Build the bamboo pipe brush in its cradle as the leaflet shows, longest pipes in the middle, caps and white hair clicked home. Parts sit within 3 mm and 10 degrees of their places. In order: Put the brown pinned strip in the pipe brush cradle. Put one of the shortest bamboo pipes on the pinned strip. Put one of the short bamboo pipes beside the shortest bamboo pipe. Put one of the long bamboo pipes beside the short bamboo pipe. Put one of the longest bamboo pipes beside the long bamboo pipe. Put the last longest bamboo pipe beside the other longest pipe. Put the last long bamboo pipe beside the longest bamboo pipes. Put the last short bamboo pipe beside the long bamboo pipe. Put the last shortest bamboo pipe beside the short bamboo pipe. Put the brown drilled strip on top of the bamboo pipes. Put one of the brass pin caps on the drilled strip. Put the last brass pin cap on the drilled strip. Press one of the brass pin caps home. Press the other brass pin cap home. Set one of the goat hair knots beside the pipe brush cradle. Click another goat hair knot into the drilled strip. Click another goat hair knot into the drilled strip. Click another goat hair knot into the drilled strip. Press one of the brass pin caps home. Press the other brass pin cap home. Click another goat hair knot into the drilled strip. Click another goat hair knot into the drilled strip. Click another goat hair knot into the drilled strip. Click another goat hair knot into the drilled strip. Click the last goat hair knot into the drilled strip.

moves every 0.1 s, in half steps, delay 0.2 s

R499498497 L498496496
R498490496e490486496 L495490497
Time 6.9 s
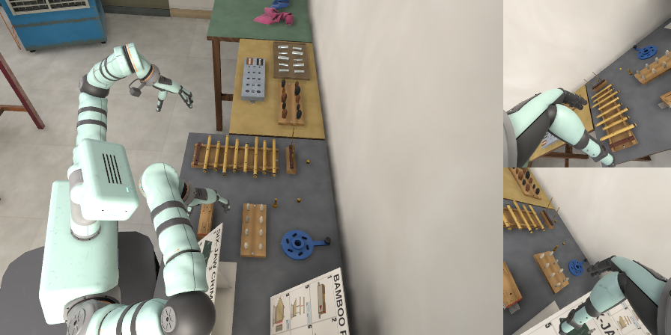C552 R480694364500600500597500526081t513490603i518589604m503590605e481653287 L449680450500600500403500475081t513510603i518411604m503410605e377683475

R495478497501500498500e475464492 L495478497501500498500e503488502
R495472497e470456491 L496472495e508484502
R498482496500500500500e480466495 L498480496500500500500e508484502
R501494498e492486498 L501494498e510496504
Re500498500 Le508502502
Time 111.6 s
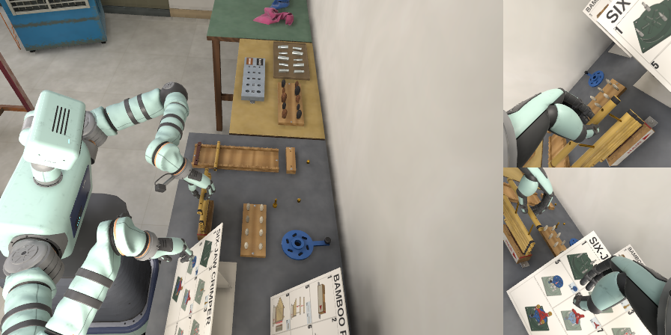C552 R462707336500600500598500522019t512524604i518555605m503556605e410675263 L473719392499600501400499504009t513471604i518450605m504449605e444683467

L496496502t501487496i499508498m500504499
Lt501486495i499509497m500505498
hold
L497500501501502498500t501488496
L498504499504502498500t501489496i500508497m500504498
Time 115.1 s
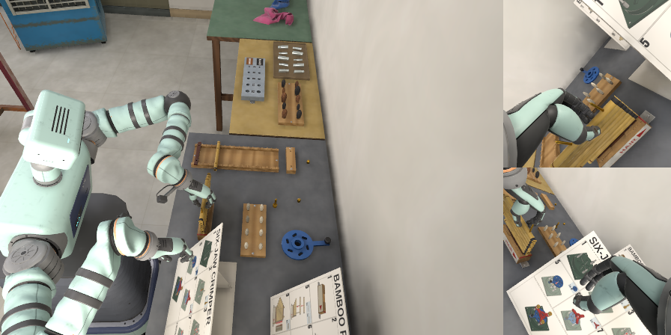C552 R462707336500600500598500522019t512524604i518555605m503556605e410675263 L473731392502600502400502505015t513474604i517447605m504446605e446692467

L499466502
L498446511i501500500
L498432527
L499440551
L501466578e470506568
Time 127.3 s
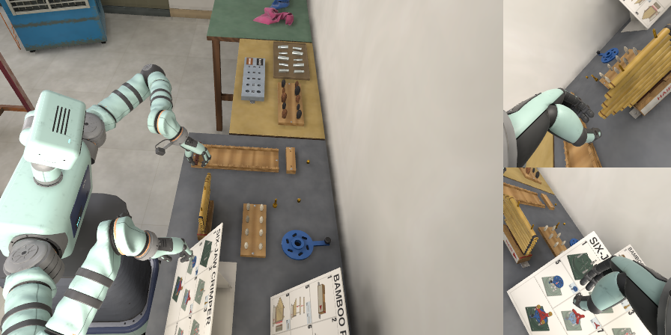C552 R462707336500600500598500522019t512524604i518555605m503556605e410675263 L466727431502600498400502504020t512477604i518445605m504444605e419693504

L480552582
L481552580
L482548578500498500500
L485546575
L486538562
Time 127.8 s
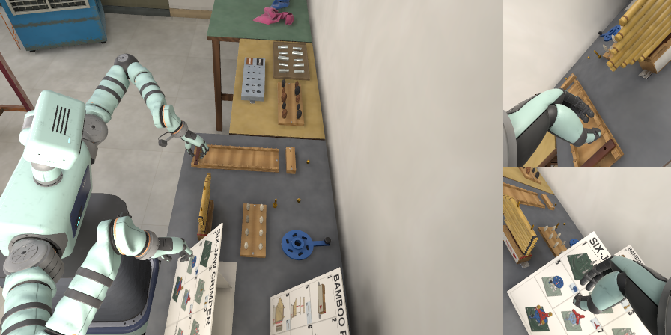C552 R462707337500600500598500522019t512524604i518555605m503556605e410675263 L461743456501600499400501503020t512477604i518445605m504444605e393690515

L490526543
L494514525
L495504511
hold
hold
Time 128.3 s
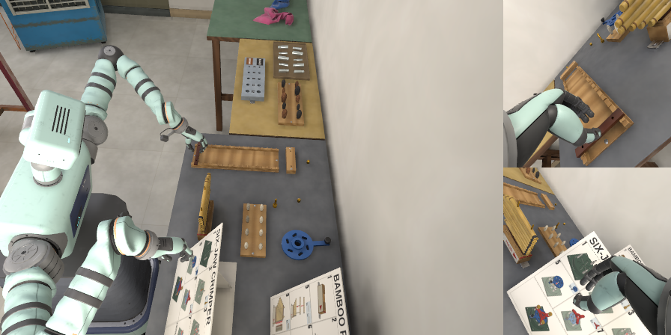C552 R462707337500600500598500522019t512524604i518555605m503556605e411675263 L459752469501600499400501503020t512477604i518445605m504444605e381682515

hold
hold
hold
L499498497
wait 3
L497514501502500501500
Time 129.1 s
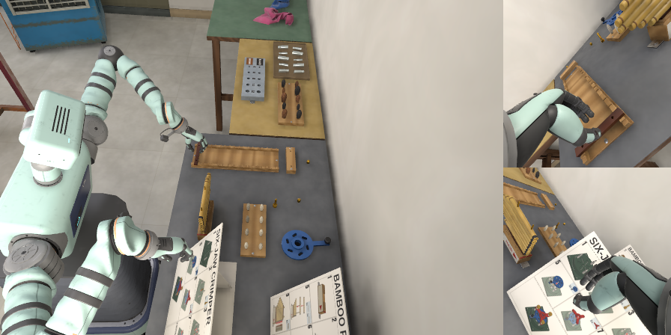C552 R462707337500600500598500522019t512524604i518555605m503556605e411675263 L459752468501600499400501503020t512477604i518445605m504444605e381683515

L497530501503502502500
L497532501
L497526501
hold
L498500499
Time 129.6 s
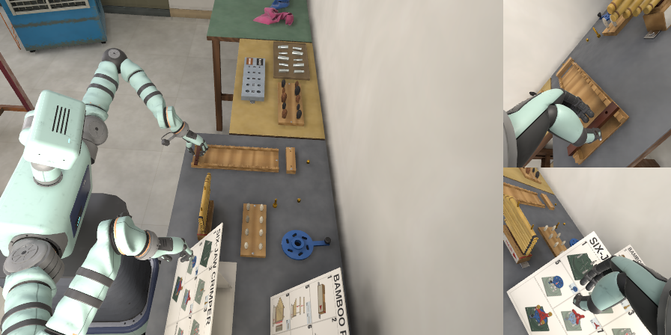C552 R462707337500600500598500522019t512524604i518555605m503556605e411675263 L458758469500600501400500504020t512477604i518445605m504444605e383686516

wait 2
Lt500497500i500502500m500502500
Lt500495500i500504500m500504500
hold
Lt500499500i500502500m500501500
Lt501492498i500505499m500502500
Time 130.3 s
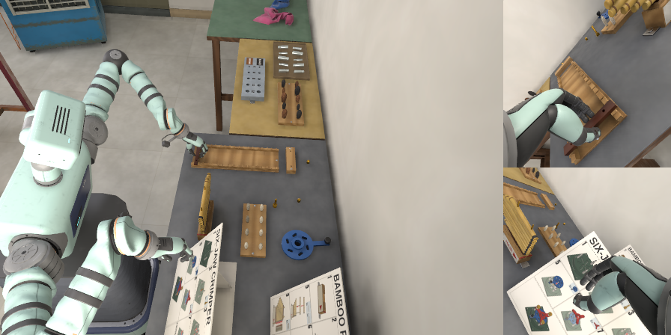C552 R462707337500600500598500522019t512524604i518555605m503556605e411675263 L458759469500600501400500504016t512475604i518446605m504446605e384687516

Lt502480493i499512496m500505498
L498494499t504472486i499518492m500509496
L498474499t503476489i499516493m500508496
L498452496t503479491
L501432479t502481492i500515494m500508497
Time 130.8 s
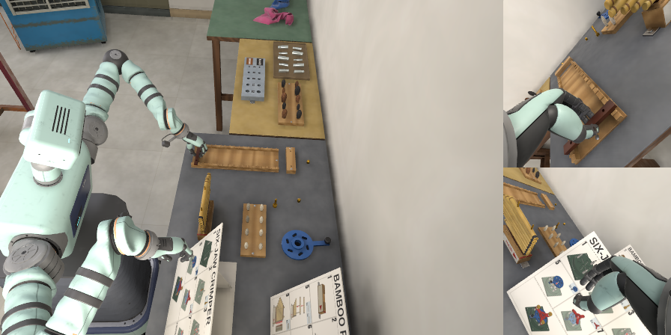C552 R462707337500600500598500522019t512524604i518555605m503556605e411675263 L458759469500600501400500504009t512470604i517449605m504448605e384687516

L506420459t502482493i500513495m500507498
L510420441t502484494i500511496m500506498
L514424431t502486495i499510497m500505498
L514426427t501488496i499508497e586534487
L514426424t501490497i499507498m501504499
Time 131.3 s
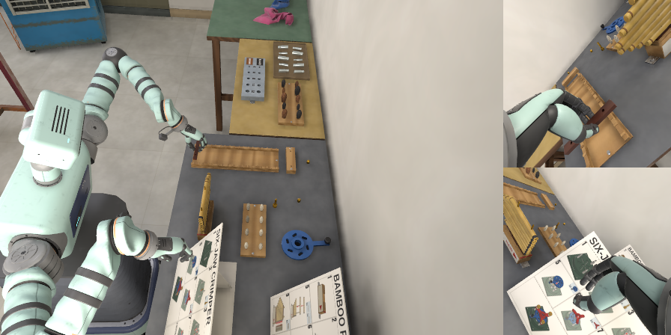C552 R462707337500600500598500522019t512524604i518555605m503556605e411675263 L460742461500600501400500504009t512470604i518449605m503448605e386685516

L514426424t501491497m501503499
L514432424t501492497i500506498
L514442415501500498500
L517454407t500492498
L517472403t501489497i500507498
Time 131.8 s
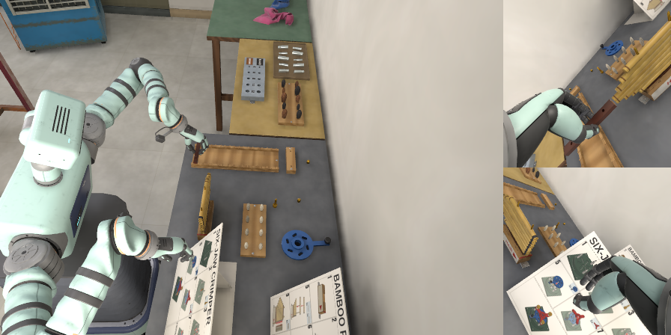C552 R462707337500600500598500522019t512524604i518555605m503556605e411675263 L464722440500600501400500504010t512471604i517449605m504448605e411690509

L517488400t501487496i500509497m500504498
L518496398i500508497
L518500401t501488496m500505498
L518504405t501489497e554500411
L516506413498500499500i499507498m500504499e545506419
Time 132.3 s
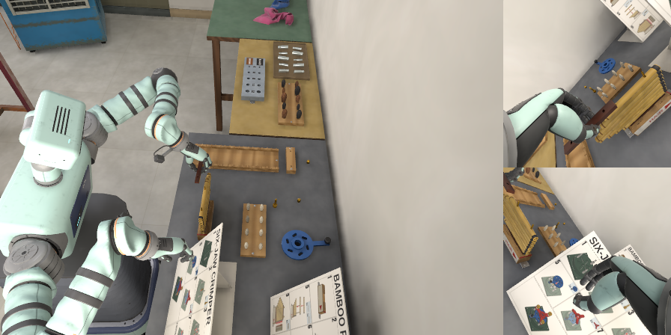C552 R462707336500600500598500522019t512524604i518555605m503556605e411675263 L469716413500600502400500503009t512471604i518450605m504449605e434685486

L509510435e530510439
L506512459i500506498e520516460
L503506483t501492497i500505498m500503498
L499502497t501494498i500504499m500503499
Lt501495499i500503499m500502499
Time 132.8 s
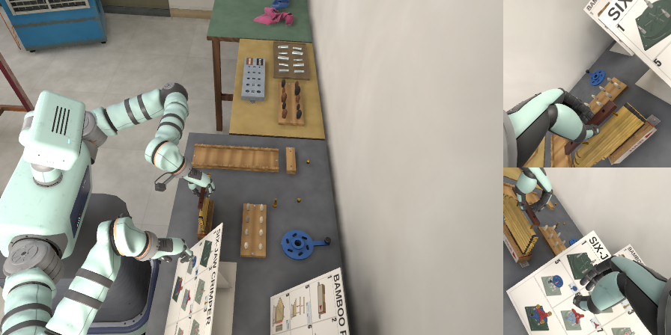C552 R462707336500600500598500522019t512524604i518555605m503556605e410675263 L473718392500600502400500503010t512471604i517449605m504449605e445684467

Lt501493498i500504499
Lt501492498i500505499m500503499
hold
L498496503t500492498
L497496505t500494498
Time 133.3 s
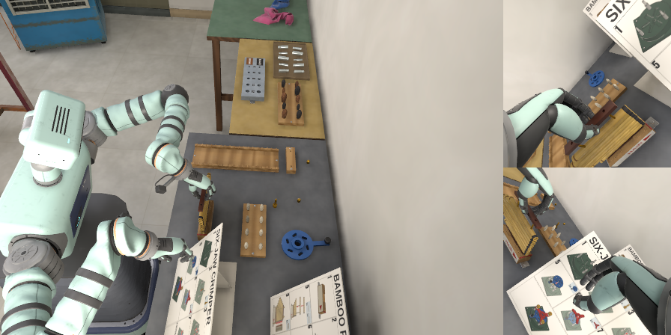C552 R462707336500600500598500522019t512524604i518555605m503556605e410675263 L473719392500600501400500503010t512472604i518449605m504448605e445685466

Lt500495499i499503499m500502499
Lt500496499
Lt500497499i500502499
Lt500497499i500501499
L497500501m500501500
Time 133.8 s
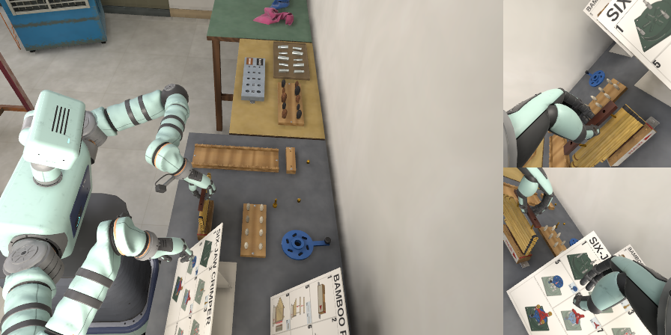C552 R462707336500600500598500522019t512524604i518555605m503556605e410675263 L473719392500600501400500503011t512472605i517449605m504449605e445685467

L496504500499496497500t501494498i500503499
L496506500t501490498i500506499m500503499
L496506500t501488497i500507498m500504498
L497506501498500499500i500508498m500505498
L499506502t501491497i499506498m500504498
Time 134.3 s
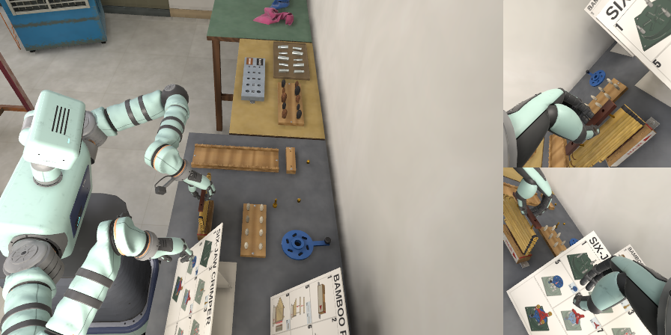C552 R462707336500600500598500522019t512524604i518555605m503556605e410675263 L473720392501600501400501502010t512472604i518449605m504448605e445685466

L498504503t501494498i499504499m500503499
Lt500495498i499503499m500502499
Lt500496499i500502499
Lt500497499
Lt500496499
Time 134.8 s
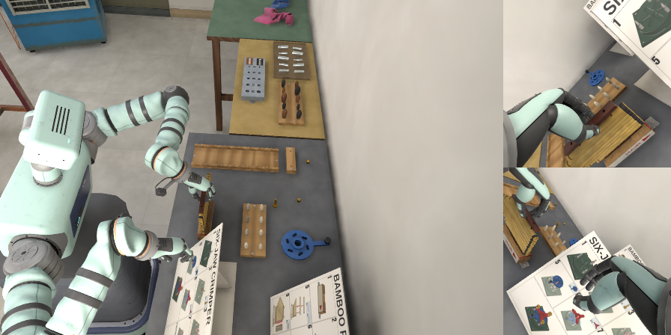C552 R462707336500600500598500522019t512524604i518555605m503556605e410675263 L473722392501600500400501502010t512472605i517449605m504449605e445687467

L497500501t501493498i500504499
L497504501t501491498i500505499m500503499
L497508501t501490497
L497508501500502500500i500506498
L497506501t501493498i500505498
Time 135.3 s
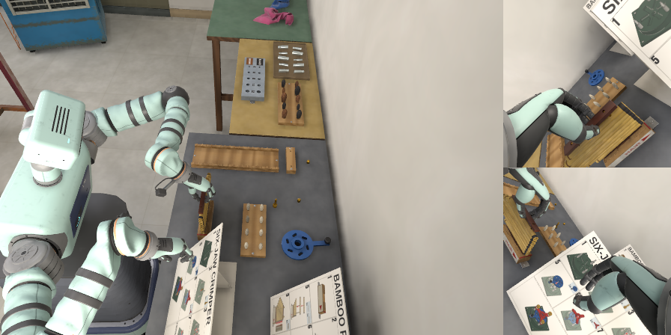C552 R462707336500600500598500522019t512524604i518555605m503556605e410675263 L473723392501600500400501502010t512472604i518449605m503449605e445687467

Lt500495499i500504499
Lm500502499
Li499503499
Lt500495498
Lt500498500i500501500m500501500
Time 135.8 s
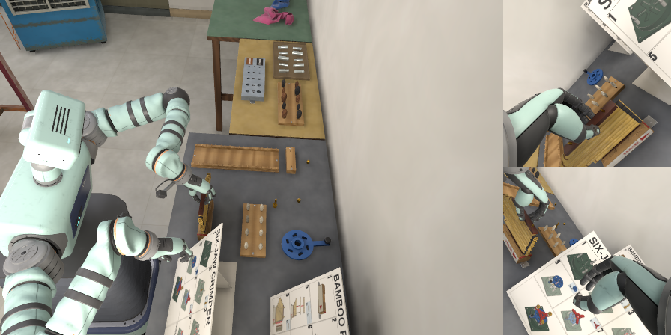C552 R462707336500600500598500522019t512524604i518555605m503556605e410675263 L473725392501600500400501502011t512472605i518449605m503449605e445688467

Lt501500500i501500500m500500501
Lt500501500i501499500m500499500
Lt500501500i500498500m500498500
Lt500502500i500498500m500497500
Lt500503500i500497500m500497500
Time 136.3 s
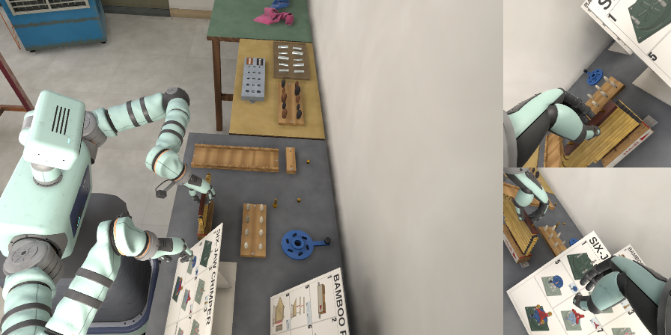C552 R462707336500600500598500522019t512524604i518555605m503556605e410675263 L473725392501600500400501503013t512473605i518448606m503448606e445688467

Lt500504500i500497500m500497500
hold
Lm500499500
hold
L498484503
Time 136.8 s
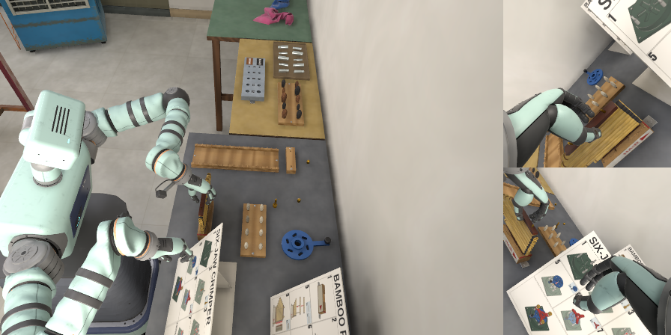C552 R462707336500600500598500522019t512524604i518555605m503556605e410675263 L473725392501600500400501503021t512477605i518444606m503444605e445688467

L498462503
L508448514501498498500
L525444536
L540458557500496500500e487508537
L555484576499494502500
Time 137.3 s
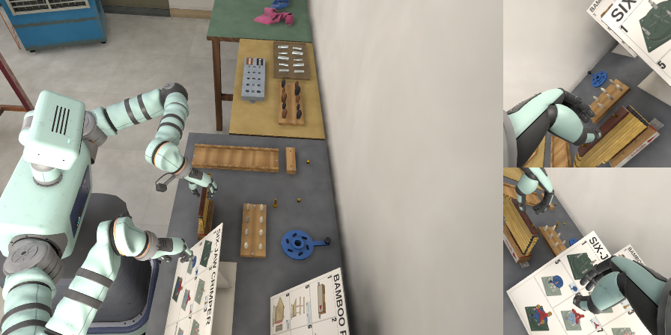C552 R462707336500600500598500522019t512524604i518555605m503556605e410675263 L475717394502600501400502502021t512478605i518444606m503444605e444684468

L561502584499494502500
L563506585500494500500
L561506584501494498500
L559506583501494498500
L561506584
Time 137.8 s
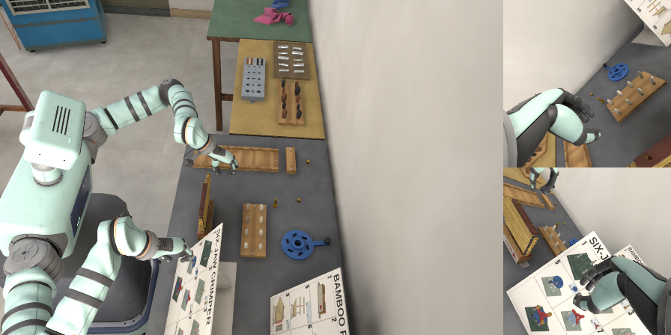C552 R462707336500600500598500522019t512524604i518555605m503556605e410675263 L491715415500600500400500497021t512478605i518444606m503444605e440689480

L561506584500494500500
L561506584
L561506584501494498500
L561504584501494498500
L562504583501494498500
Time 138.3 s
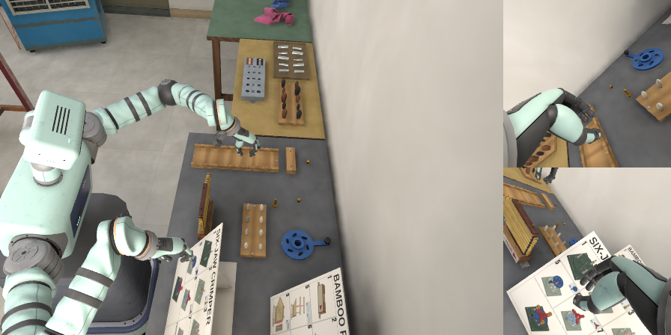C552 R462707336500600500598500522019t512524604i518555605m503556605e410675263 L509717438499600500400499492021t512478605i518444606m503444605e436696487

L560508581499494497500
L560514579499494497500
L549532565501494498500
L530560542
L515566521
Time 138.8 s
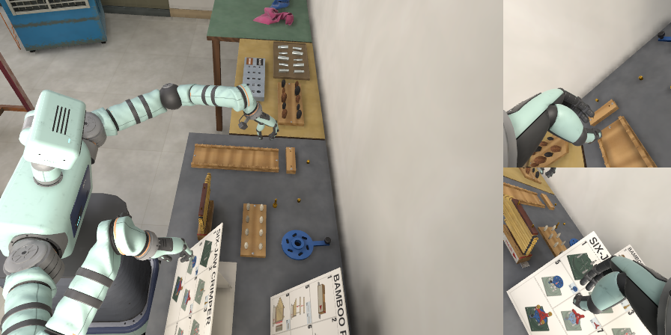C552 R462707337500600500598500522019t512524604i518555605m503556605e410675263 L526721460499600499401499487021t512478605i518444606m503444605e437699486

L506552506
L498532499
hold
hold
hold
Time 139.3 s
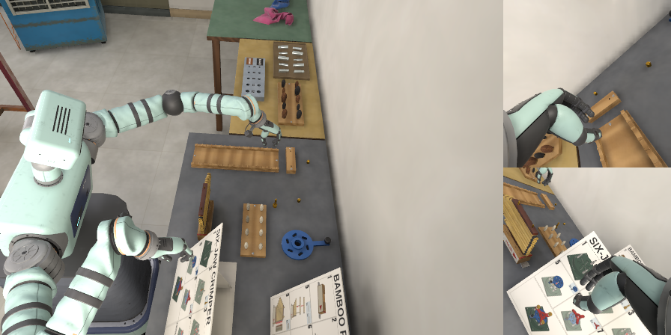C552 R462707337500600500598500522019t512524604i518555605m503556605e410675263 L530735465500600500401500486021t512478605i518444606m503444605e438706485

hold
hold
hold
L497496498
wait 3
B500503496
B500510486
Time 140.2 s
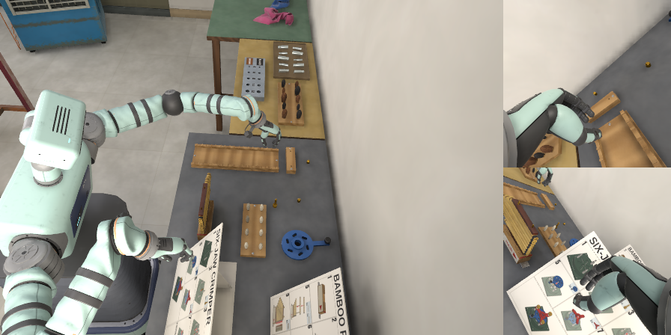C552 R462707336500600500598500522019t512524604i518555605m503556605e410675263 L530734464500600500401500486021t512478605i518444606m503444605e438707485

B501521472
B502531458
B503540446
B503547437
B504551431
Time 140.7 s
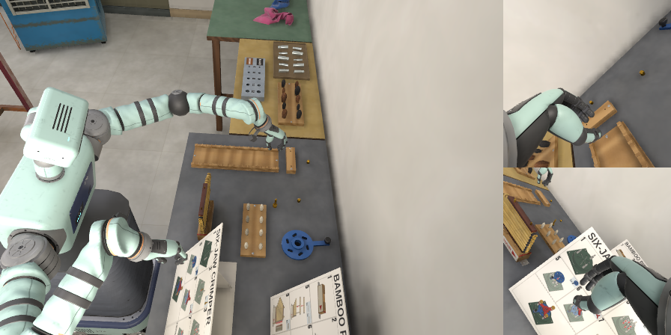C552 R459707335500600500599500516019t512524604i518555605m503556605e401675267 L534734458500600501400500492021t512478605i518444606m503444605e446707486

B504551429
L498498499 B504550431
B504547436
B503541444
B502533455
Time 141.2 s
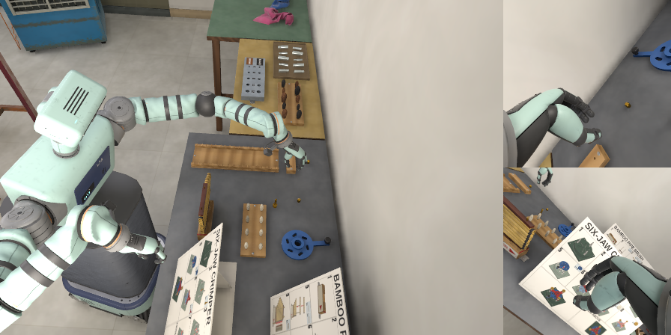C552 R447707336500600500600500491019t512524604i518555605m503556605e372675284 L550734437500600500401500517021t512478605i518444606m503444605e472707485

B501523469
B501512484
hold
hold
hold
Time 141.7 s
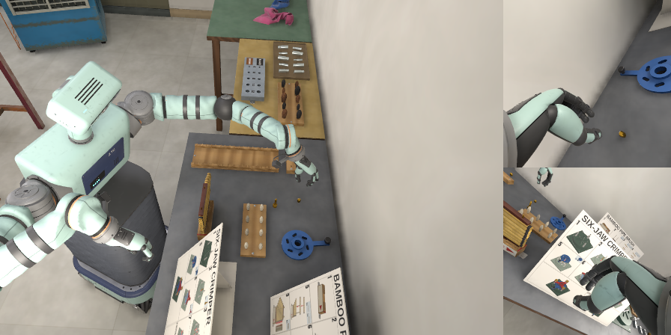C552 R439706339500600499596500474019t512524604i518555605m503556605e358675298 L558735420500600500406500534021t512478605i518444606m503444605e486707481

hold
hold
hold
hold
hold
